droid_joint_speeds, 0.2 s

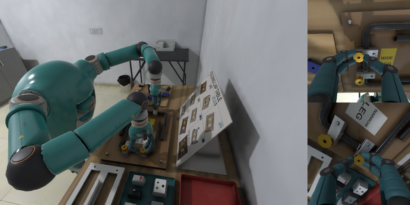R joints 107 70 -65 107 96 -94 24, 506 -196 59, 0 0 -100, 79 61 0, 16, tips 0 -19 145, 12 14 146, -12 14 146. L joints 122 62 -81 104 -80 87 -25, 503 124 60, 0 1 -100, -8 -100 -1, 15, tips 0 19 145, 12 -14 146, -12 -13 146. Torso joints 348. Base. Camera 647 -591 563, -18 82 -55, 98 19 -4

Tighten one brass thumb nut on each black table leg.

[-0.01, 0.01, -0.04, 0.00, 0.00, 0.05, 1.09, 0.99, 0.000, 0.000, 0.000, 0.000, 0.000, 0.000, 0.000, 0.000, 0.000, -0.09, -0.01, 0.08, -0.02, -0.02, 0.04, -1.11, 1.00, 0.000, 0.000, 0.000, 0.000, 0.000, 0.000, 0.000, 0.000, 0.000, 0.009, 0.000, 0.000, 0.00]
